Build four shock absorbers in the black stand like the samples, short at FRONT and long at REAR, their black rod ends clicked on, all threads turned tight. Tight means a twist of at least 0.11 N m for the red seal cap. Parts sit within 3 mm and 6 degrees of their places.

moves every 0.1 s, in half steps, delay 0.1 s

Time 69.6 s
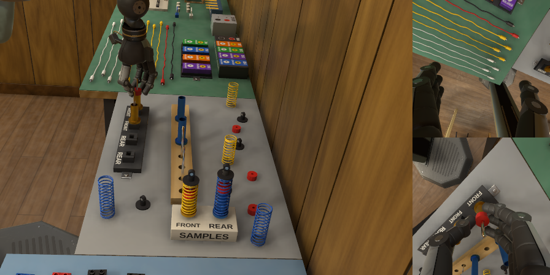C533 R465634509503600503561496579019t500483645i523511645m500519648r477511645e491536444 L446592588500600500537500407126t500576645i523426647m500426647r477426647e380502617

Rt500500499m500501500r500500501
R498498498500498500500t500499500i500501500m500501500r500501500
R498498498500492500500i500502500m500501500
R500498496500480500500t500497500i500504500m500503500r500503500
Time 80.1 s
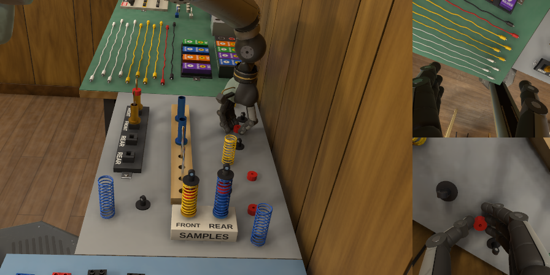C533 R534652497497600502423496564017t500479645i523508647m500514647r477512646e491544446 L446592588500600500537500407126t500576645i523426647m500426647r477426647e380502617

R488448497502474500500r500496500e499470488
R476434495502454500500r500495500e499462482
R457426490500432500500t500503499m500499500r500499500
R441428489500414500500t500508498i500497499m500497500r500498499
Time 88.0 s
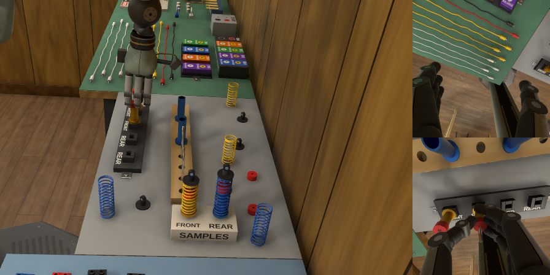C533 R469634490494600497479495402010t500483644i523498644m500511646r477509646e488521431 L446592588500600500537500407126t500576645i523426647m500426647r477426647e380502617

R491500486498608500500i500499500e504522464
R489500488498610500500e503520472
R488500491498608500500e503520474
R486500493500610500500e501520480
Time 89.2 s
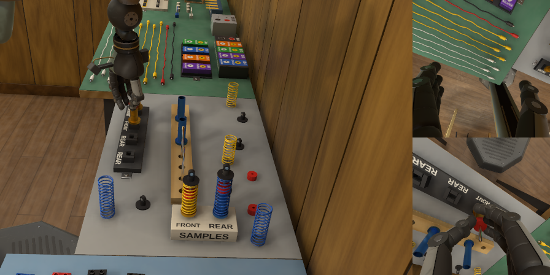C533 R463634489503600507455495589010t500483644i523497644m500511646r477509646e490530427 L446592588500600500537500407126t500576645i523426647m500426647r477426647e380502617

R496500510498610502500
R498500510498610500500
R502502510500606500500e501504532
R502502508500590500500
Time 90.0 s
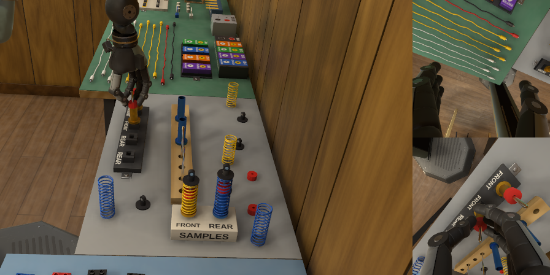C533 R464634493507600500569495573010t500483644i523497644m500511646r477509646e491532436 L446592588500600500537500407126t500576645i523426647m500426647r477426647e380502617

hold
hold
R498502498t500506498m500497499r500493497
Rt500502499m500499499r500497499
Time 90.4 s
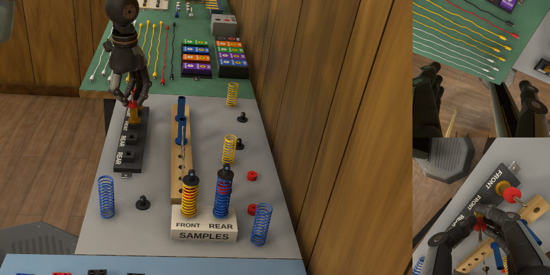C533 R464634493507600500569495572010t500483644i523497644m500511646r477509646e491532436 L446592588500600500537500407126t500576645i523426647m500426647r477426647e380502617

Rt500499500m500501500r500501500
Ri500501500
R498500496500492500500t500499500i500502500m500501500r500501500
R498500494500480500500t500499500m500501500r500501500
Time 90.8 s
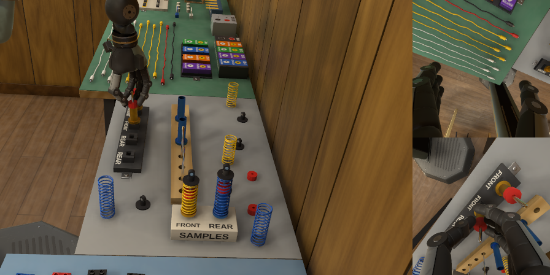C533 R463634493507600500568495573012t500482644i523498644m500512646r477511646e491532436 L446592588500600500537500407126t500576645i523426647m500426647r477426647e380502617

R496500490502444502500t500497500i500504500m500503500r500503500
R493500484502408502500t500492500i500510501m500508500r500510500e499494468
R495500482502392500500t500487500i500518502m500512500r500515500e498490464
R499498482502386500500t500490500i500521502e496494462
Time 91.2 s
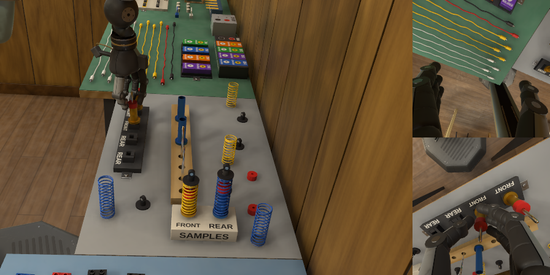C533 R463634491506600503526495597022t500478645i523504644m500517646r477516646e491531433 L446592588500600500537500407126t500576645i523426647m500426647r477426647e380502617

R501498484500386502500t500495500i500517501m500506500r500506500e498496458
R505498484500388500500t500501500i500510501m500502500r500501500e496496466
R507498486500386500500r500499500e497494472
R507498488500386500500t500503500e497492478
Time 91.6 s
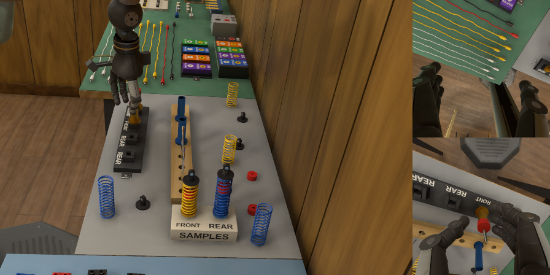C533 R464634487500600506436496577035t500471645i523523646m500524646r477525646e490529423 L446592588500600500537500407126t500576645i523426647m500426647r477426647e380502617

R510500492500388500500t500503500e497490488
R512500491500386500500i500501500e496488500
R512498495500386500500e498488506
R512498497500386500500e499486514
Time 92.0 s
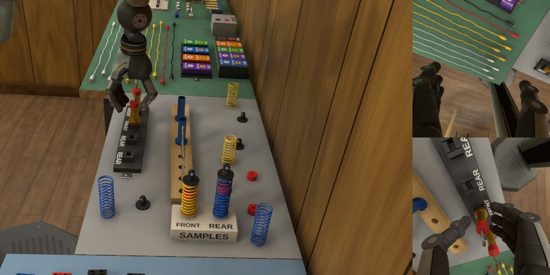C533 R466634486496600504401495513033t500474645i523523646m500524646r477525646e489528422 L446592588500600500537500407126t500576645i523426647m500426647r477426647e380502617

R510500500500388498500e499484522
R510500504500388498500e499484528
R506500506500386498500e499484532
R506498508500388498500
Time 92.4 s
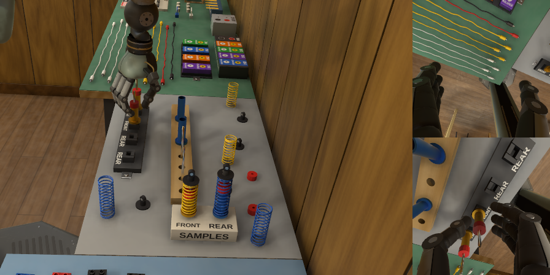C533 R469634487495600498431496427033t500474645i523524646m500524646r477524646e489523428 L446592588500600500537500407126t500576645i523426647m500426647r477426647e380502617

R502498508500388498500
R500500508502388500500e493478532
R498500508502388500500e493480530
R496498508502388498500e493482528
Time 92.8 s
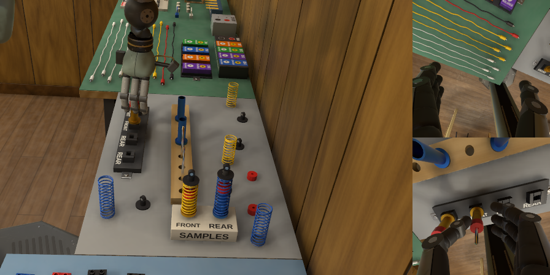C533 R469634489498600496498496400033t500474645i523524646m500524646r477524646e488520433 L446592588500600500537500407126t500576645i523426647m500426647r477426647e380502617

R492498508502388498500e493484526
R490498504502388498500e493484520
R486498503502388500500e495486514
R486498503502392500500e494486510
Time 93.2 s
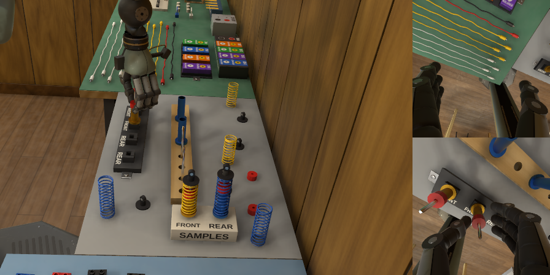C533 R468634491503600497580496440033t500474645i523524646m500524646r477524646e486515439 L446592588500600500537500407126t500576645i523426647m500426647r477426647e380502617

R490500500502410500500e502504498
R492500496502432500500e507518486
R494498496502462500500e505512488
R498498498
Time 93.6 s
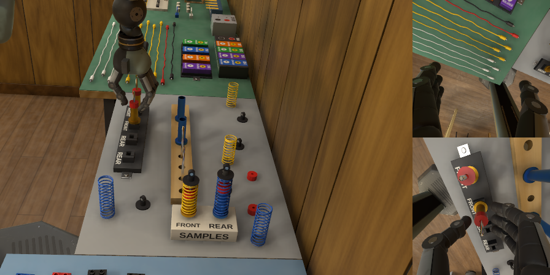C533 R466634491504600500599496488033t500474645i523524646m500524646r477524646e487516438 L446592588500600500537500407126t500576645i523426647m500426647r477426647e380502617

hold
hold
R500498500500494500500t500501500i500499500m500499500r500499500
R502498500500488500500t500505500i500495500m500496500r500496500
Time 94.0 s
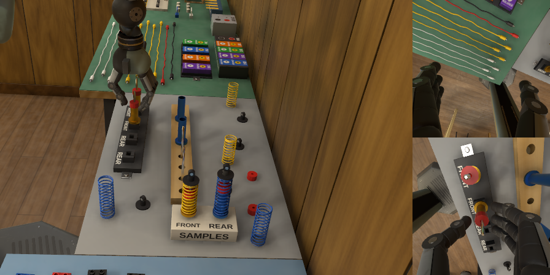C533 R466634491504600500599496490032t500474645i523524646m500524646r477524646e487516438 L446592588500600500537500407126t500576645i523426647m500426647r477426647e380502617

R502500498500490500500t500508500i500492500m500492500r500492500
Rt500504500i500496500m500491500r500490500
R498500498t500504500i500495500m500496500r500496500
Rt500499500i500496500m500501500r500496500
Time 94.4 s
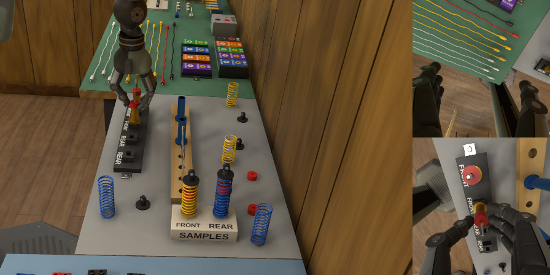C533 R466634491504600500600496495021t500479645i523518646m500518646r477517646e487516438 L446592588500600500537500407126t500576645i523426647m500426647r477426647e380502617

Rt500506498i500497499m500498499r500499499
R496500498t500512495i500496498m500494498r500496498
Rt500517493i500494497m500491497r500494497
R496498498500508500500t500514494m500490497r500495498
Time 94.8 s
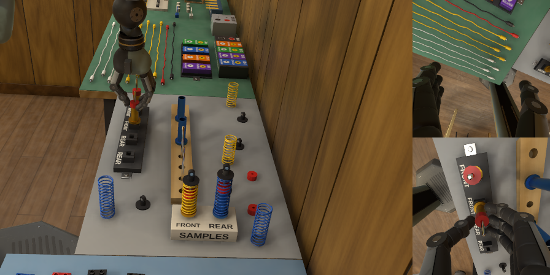C533 R466634491504600500600496494018t500484643i523513645m500520647r477513645e487516438 L446592588500600500537500407126t500576645i523426647m500426647r477426647e380502617

R498498500500548500500t500512496i500496499m500487496r500496499
R498500500500590500500t500510497m500485496
R500500500500610500500i500498500m500484495
R502498500498616500500r500499500
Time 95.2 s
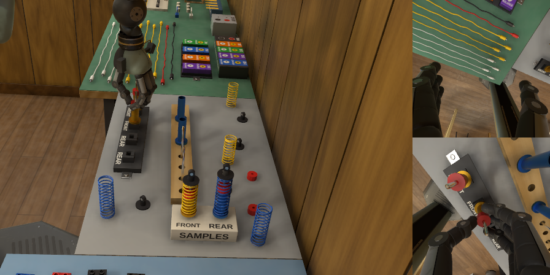C533 R466634492504600498582496443018t500486643i523509644m500521647r477509644e488519438 L446592588500600500537500407126t500576645i523426647m500426647r477426647e380502617

R502500500498618500500t500511496i500498500m500483495r500498500e504512502
R502500500500616500500
R502500498500616500500
R502500498500614500500
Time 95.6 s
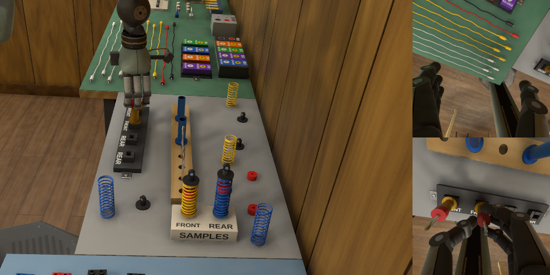C533 R467634492501600496520496402018t500486643i523508644m500521647r477508644e488521438 L446592588500600500537500407126t500576645i523426647m500426647r477426647e380502617

R502500498500614500500i500499500m500482494r500499500e505518486
R502500498500616500500
R500500496500616500500
R500500496500614500500
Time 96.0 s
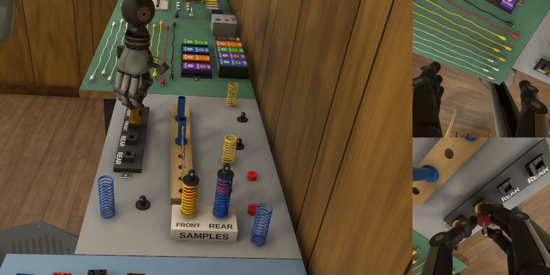C533 R467634492497600497438496421018t500486644i523507644m500521647r477507644e490526434 L446592588500600500537500407126t500576645i523426647m500426647r477426647e380502617

R500500496498614500500e503518482
R500500496498614500500
R498500496500616500500e501516480
R498500494500616500500t500509497
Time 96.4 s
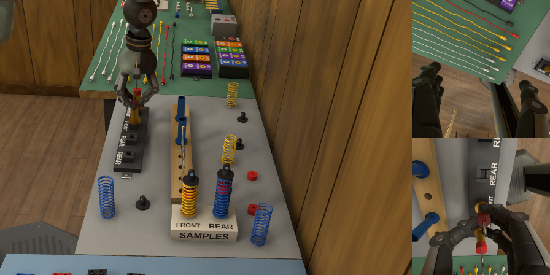C533 R467634491496600499400496495018t500486644i523507644m500521647r477507644e490530430 L446592588500600500537500407126t500576645i523426647m500426647r477426647e380502617

R498500494500616500500
R498500496500616500500e499514488
R496500496498616500500r500501500
R496500498498614500500t500509497i500501501m500483495r500501501
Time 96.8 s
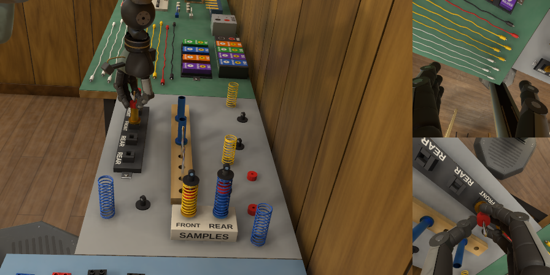C533 R467634490497600503440496580018t500485644i523507644m500521647r477507644e491534425 L446592588500600500537500407126t500576645i523426647m500426647r477426647e380502617

R496500498500614500500t500508497m500484495
R496500498500614500500m500485495e500510504
R496500498500616500500t500507497i500501500m500487496r500501500
R496500500498612500500t500506498i500502500r500502500e503504512
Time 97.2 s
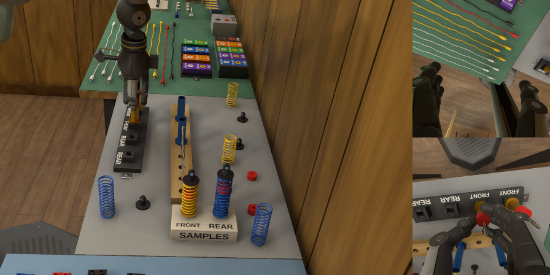C533 R466634490501600504520496598018t500485644i523508645m500520647r477508644e491536425 L446592588500600500537500407126t500576645i523426647m500426647r477426647e380502617

R496502500498594500500t500505498m500488496e501484520
R498500500500570500500m500486496
R498500498500538500500t500508497i500499500m500484495r500499500e500492504
R498500498500514500500t500511496i500498499m500483494r500498499
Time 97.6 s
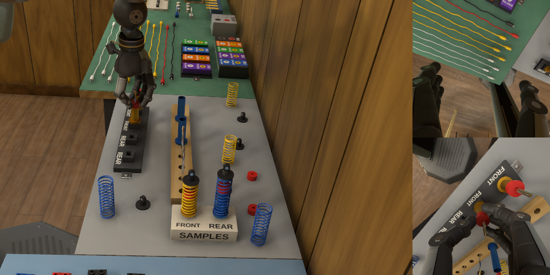C533 R466634491503600503566496575018t500484644i523509645m500520647r477509644e491534427 L446592588500600500537500407126t500576645i523426647m500426647r477426647e380502617

Rt500513495i500497499r500497499
hold
Rt500509497i500499500m500487496r500499500
R498502498t500503499i500501500m500496499r500501500
Rt500499500m500500499
